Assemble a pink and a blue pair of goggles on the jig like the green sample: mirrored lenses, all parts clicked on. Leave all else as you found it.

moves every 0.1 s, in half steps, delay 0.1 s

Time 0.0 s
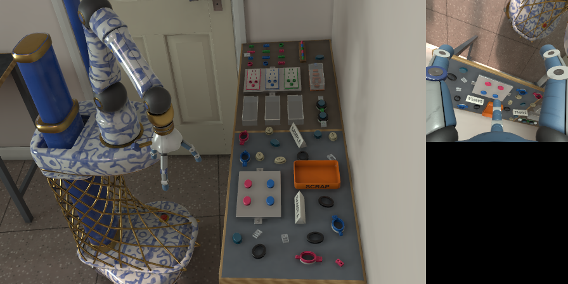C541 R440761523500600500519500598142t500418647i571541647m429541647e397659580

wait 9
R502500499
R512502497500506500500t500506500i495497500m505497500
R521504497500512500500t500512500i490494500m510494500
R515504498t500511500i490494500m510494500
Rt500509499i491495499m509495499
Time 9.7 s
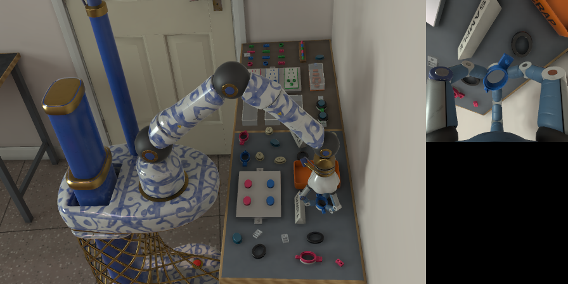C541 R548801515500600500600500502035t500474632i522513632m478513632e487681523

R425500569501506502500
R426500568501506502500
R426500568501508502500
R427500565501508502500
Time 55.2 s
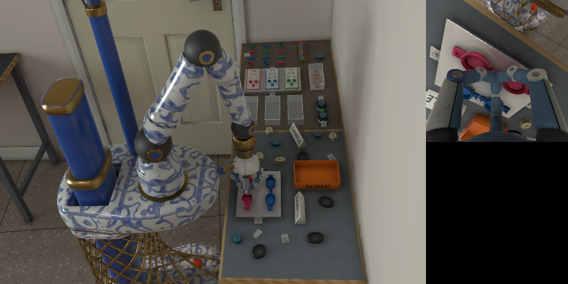C541 R495811540499599488509512599000t500493631i506502630m494502631e474670538

Ri483491487
Rt500513492m518491487
hold
hold
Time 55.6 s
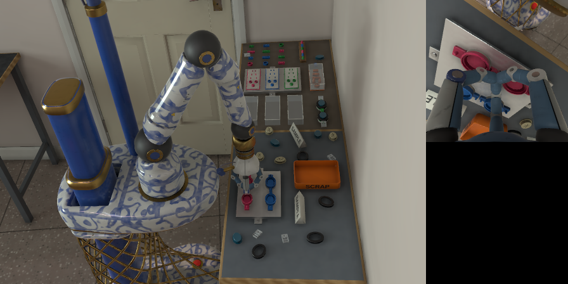C541 R495811540500599488509512599000t500493630i506502630m494502630e474671537

R499512498t500512493i484492489m516492488
R499498498t500505497i492497495m508497495
R497488499t500496500i502502500m498503500
R498480501t500493501i506504501m494505501
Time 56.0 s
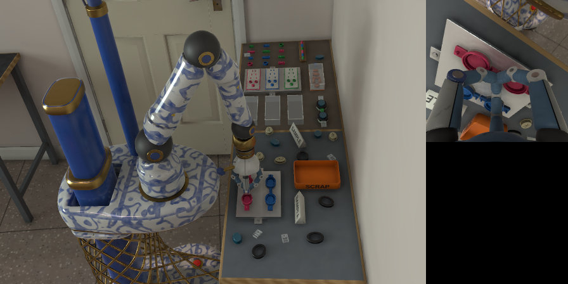C541 R495810539499599488509512599000t500492632i506503631m494503631e472670536

R500474500501506502500
R505476501503514501500t500501501i499500501m501500501
R517476513503520501500i497499501m503499501
R530478531504524502500t500504500
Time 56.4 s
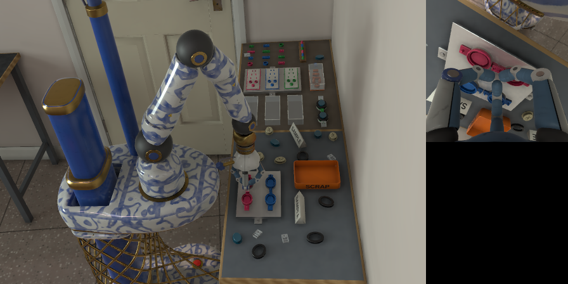C541 R496804541498599489518511598005t500490632i509505632m491505633e468667533

R547484547505526501500t500504500i496498500m504498500
R561492559505528501500t500505500i496497500m504497500
R568498567505528501500t500503500i498499500m502498500
R572500569505526501500t500503498i496497497m504497497
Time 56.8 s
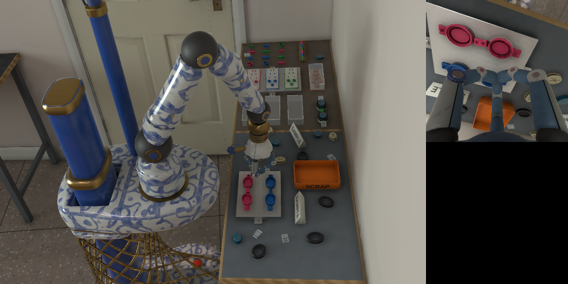C541 R507802551494600493535508593000t500493633i507504634m493504634e472669534

R573500571504526500500i495497496m505497496
R574502572506526499500t500503498
R574502572506528499500
R573500571505528497500
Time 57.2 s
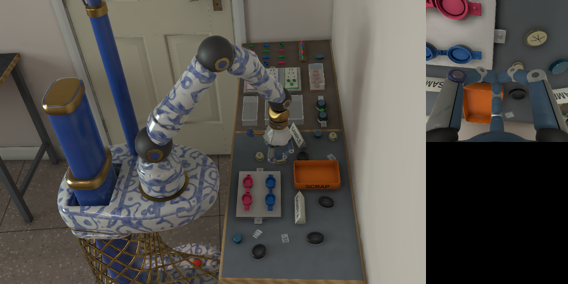C541 R525802569493600499556505583000t500493633i507504633m493504634e483679540

R572500569505526497500
R573500571505526497500
R573500571505526497500
R571502572507526496500
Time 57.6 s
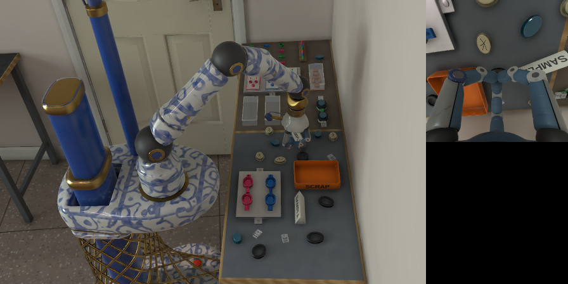C541 R539801583494600503570503572000t500493633i507504633m493504634e489686546

R573502571507528496500
R574500572505528497500
R574502572504528495500
R573504571506526494500
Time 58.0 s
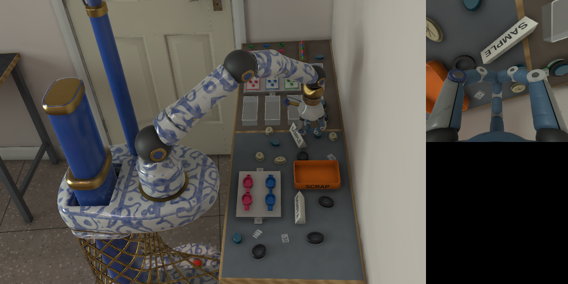C541 R555802599496600507583499556000t500493633i507504633m493504634e496698555

R563508562506526494500
R555510553504526495500
R539512537504522495500
R526512524504516495500
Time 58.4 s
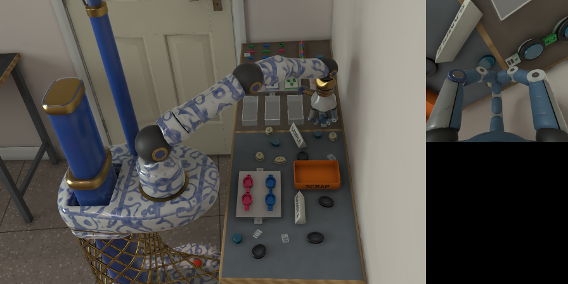C541 R568804613500599511593496537000t500493633i507504633m493504634e501718565

R513508511502510496500m505498497
hold
hold
hold
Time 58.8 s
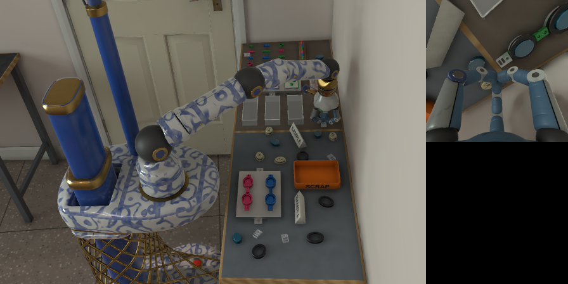C541 R570805614502599512594494532000t500493633i507504633m493504634e502721566

hold
hold
B500503500
B500507500
B500512500
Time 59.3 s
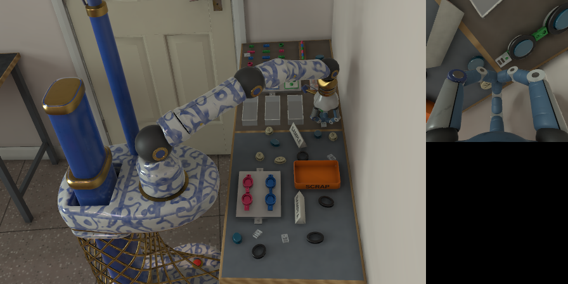C541 R570805615502599512594494532000t500493633i507504633m493504634e502721566

B500518500
B499523500
B499527500
B500531500
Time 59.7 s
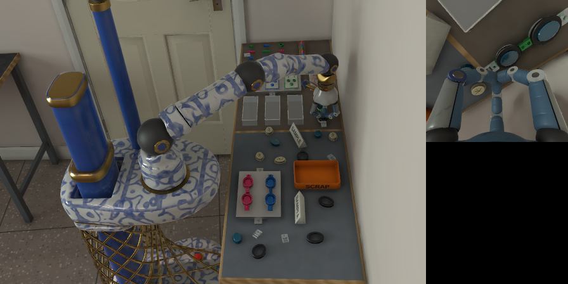C541 R571805625502599512594494533000t500493633i507504633m493504634e502721577

B500535500
Rt500502498 B499539500
B499542500
B500545500
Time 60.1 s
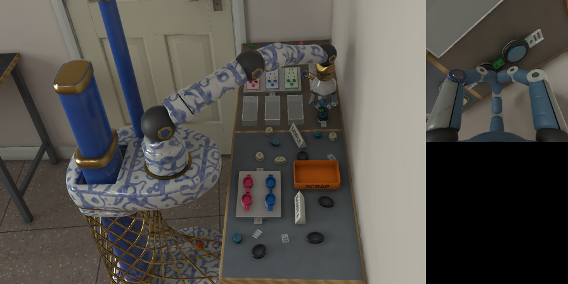C541 R572805642502599512594494533000t500493633i507504633m493504634e504721593

B500547500
B499549500
B499550500
B499551500
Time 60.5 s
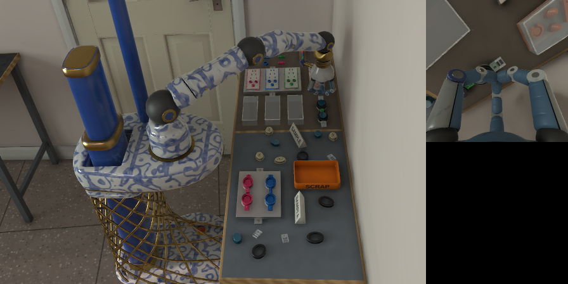C541 R574805660502599512594494533000t500493633i507504633m493504634e505721609

B500552500
B500551500
B499549500
B499548500
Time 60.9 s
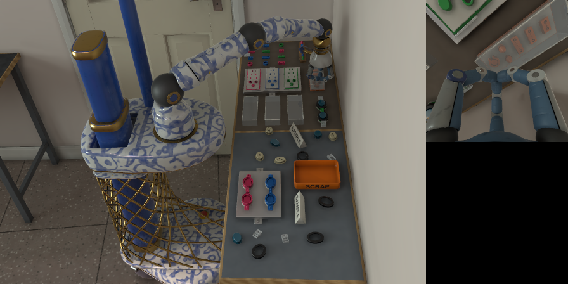C541 R576805685502599512594494533000t500493633i507504633m493504634e507721637

B499547500
B500544500
B500542500
B500538500
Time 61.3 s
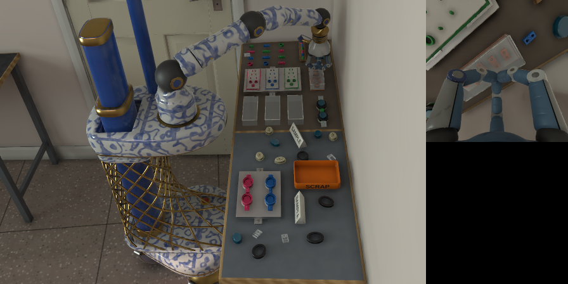C541 R578805705502599512594494533000t500493633i507504633m493504634e509721656

B499534500
B499530500
B500525500
B500521500
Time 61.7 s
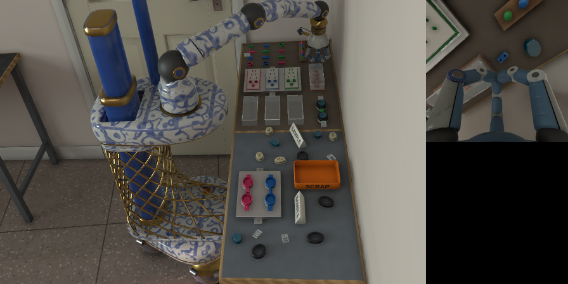C541 R579805718502599512594494533000t500493633i507504633m493504634e510721670

B500516500
B500511500
B500506500
hold
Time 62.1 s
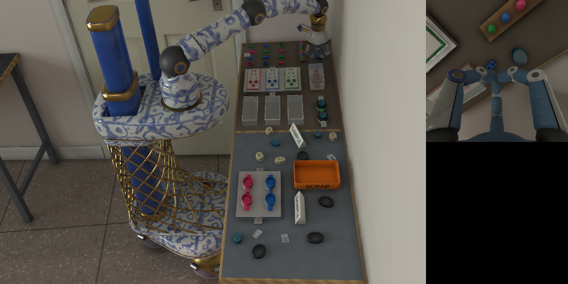C541 R579805723502599512594494533000t500493633i507504633m493504634e511721675

hold
hold
R498510497
R494520494
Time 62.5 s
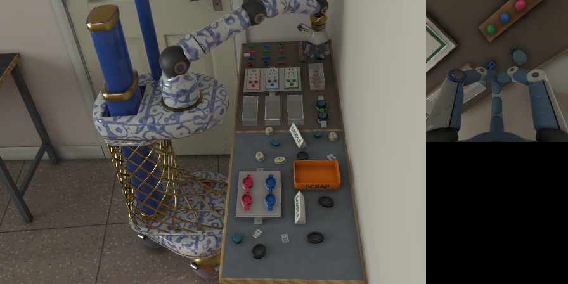C541 R579806723502599512594494533000t500493633i507504633m493504634e511721675

R495528491
R496532493
R497532495
R499528498
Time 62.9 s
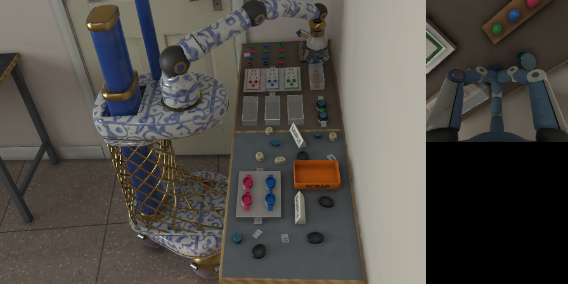C541 R578812722502599512594494533000t500493633i507504633m493504634e511721674

R499520498
R498512501t500503498
R492508507
R486508515m504498498
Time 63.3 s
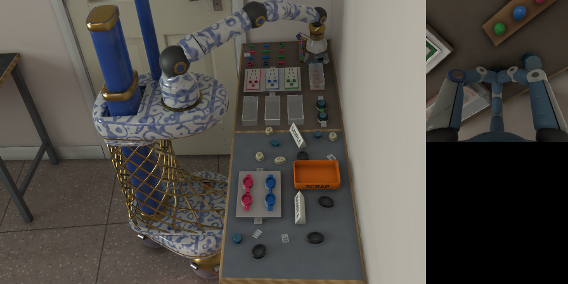C541 R578814722503599512594493532000t500493632i506504633m494504633e511723675

R482508520t500507496i490494493m509495493
R482506517t500512492i484491486m515491487
R488502512t500514490i482489483m518489484
R496494505t500513491i483490484m517490485
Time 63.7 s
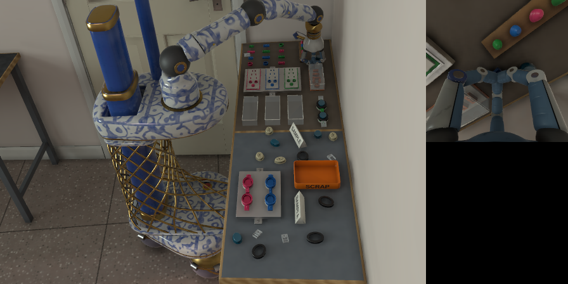C541 R575815725503599512594494533000t500494632i505504632m495504632e510722677

R501482495t500506494i489493489m511493490
R503474486503500501500t500495499i502501497m498500497
R504476484512490500500t500487502i511506500m489506500
R504482484523482500500t500487502i511507501m488507501
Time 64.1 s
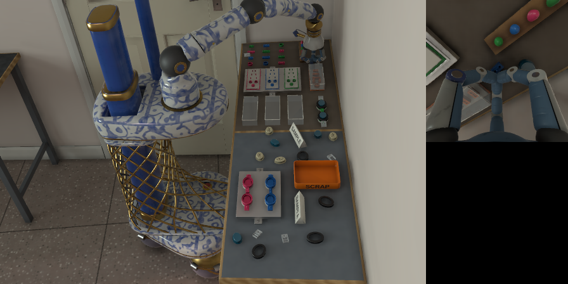C541 R575810723502599516593492535004t500489631i508505631m492504630e510717673

R503486482528478500500
R502486485528476500500
R503486486528476500500
R505486485527480498500
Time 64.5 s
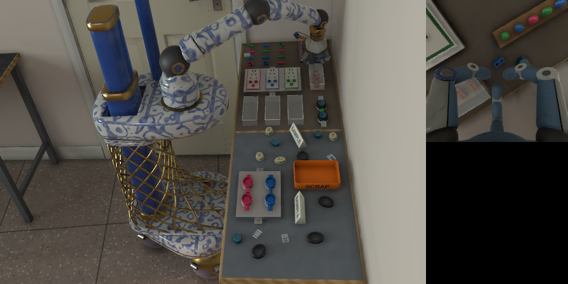C541 R576807721499593536586483548024t500480633i517510633m483510632e514714660

R503488489518488499500
R501490497
R500494500
hold
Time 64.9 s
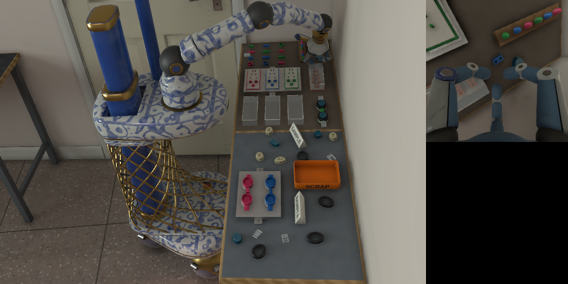C541 R576805719497590543583479551024t500480633i517510633m482510632e515713654

hold
hold
R496508509
R495514519500502500500
R494518525
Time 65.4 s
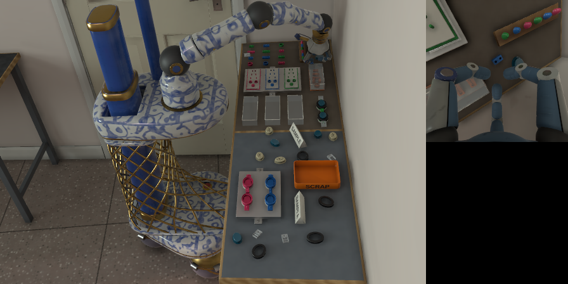C541 R576806720497590543583479551024t500480633i517510633m482510632e515714655

R493522527500502500500
R493524527500504500500
R495522526
R494522517
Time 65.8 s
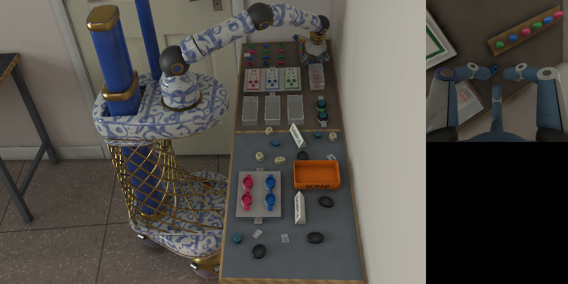C541 R575811726498590543584479549024t500480633i517510633m482510632e516717659

R497522507
R501516502
R500510500
hold
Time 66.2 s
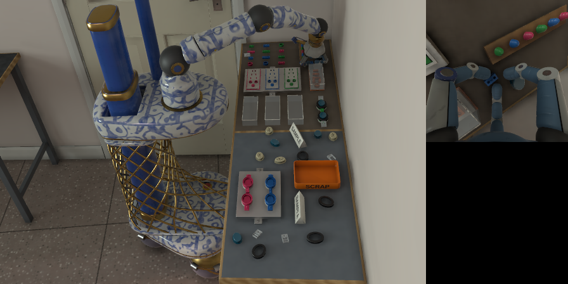C541 R574815728498590543585479549024t500480632i517510633m482510632e516720661

R500504500
Rt500503501i498498500m502499501
Rt500505501i496497500m503498501
Ri496497500m503497501
Rt500504500i495497500m504497500
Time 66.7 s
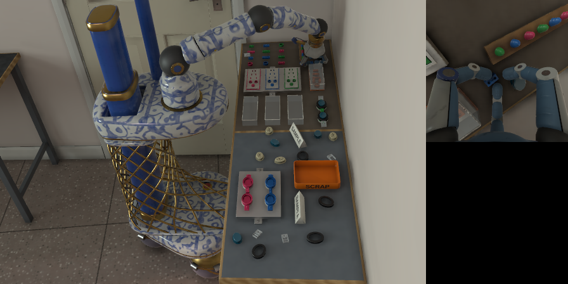C541 R574815728498591542585479549018t500484633i515508633m485510632e516720661

Rt500503500m504497500
Rt500501499i497499498m502498499
Rt500503497i496498496m504497496
Rt500504496i494497495m506495495
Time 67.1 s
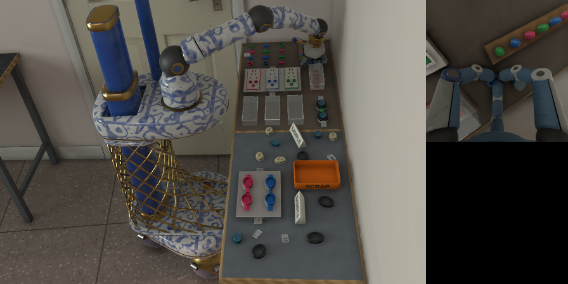C541 R574815728498591542585479549012t500486633i511506633m487508633e516720661

hold
Rt500503499i499499500m503495498
Rt500501500i503501502m500496499
hold
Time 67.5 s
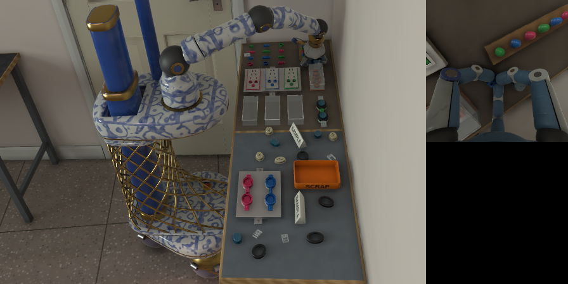C541 R574816728498590543585479549008t500486632i506504629m489509632e516721661

hold
R500488500
R499474498
R497458490500502500500
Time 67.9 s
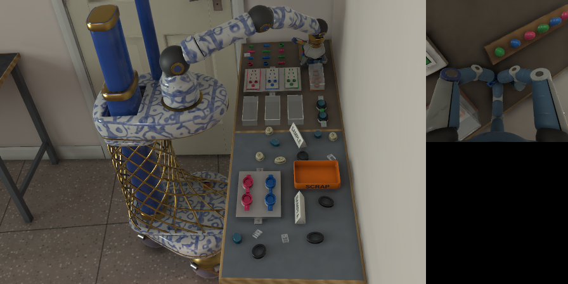C541 R574814728498590543585479549010t500486632i509505630m487508632e516719661

R493448476
R485448448
R476458421500502500500t500502499i499500500m502496498
R470474404
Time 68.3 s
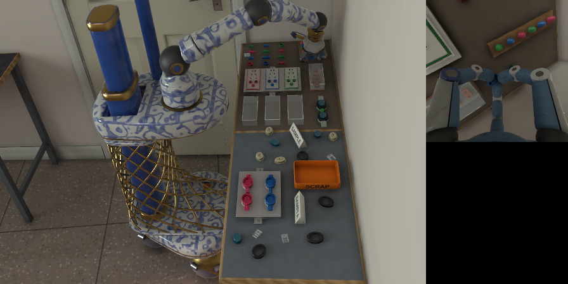C541 R572804720499591543585478548010t500486632i509505630m487508632e513705652

R469490397499502503500t500503499m503496498
R468498396t500504498i498499499m504496497
R468500396m505496497
R468500396498502501500t500504497i498499498m506495496
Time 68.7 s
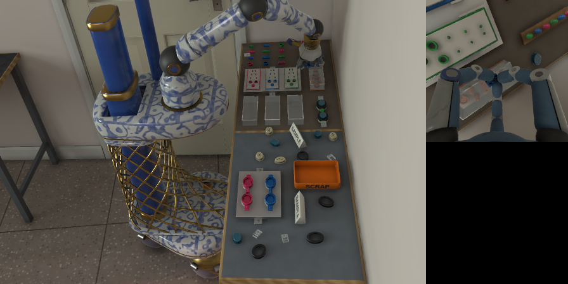C541 R565801698500590543586478546009t500486632i508504630m487508632e508695636

R468500396t500505497i498499498m506494495
R468500396
R468500396501502502500
R468500396
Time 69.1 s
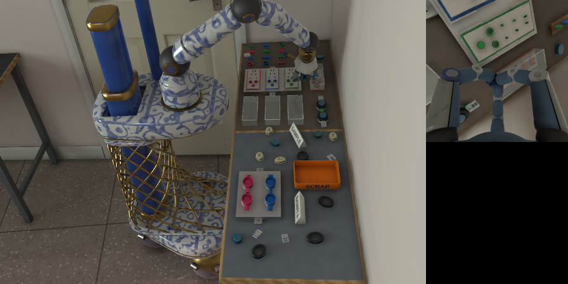C541 R558801675501591542587478545007t500486632i506503628m489509632e502689621

R469498397
R468500396499502503500
R468500396
R469500397
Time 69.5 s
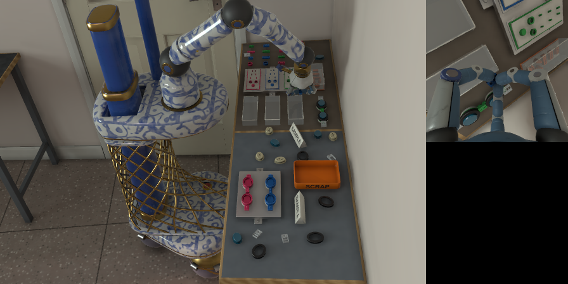C541 R552801655501590543587478544007t500486632i506503628m489509632e496687611

R469500397498502501500t500504497i501500501m503493496
R470500395t500502498i503501502m501494498
R471500396500502500500m500495498
R469500397t500502499i502502502
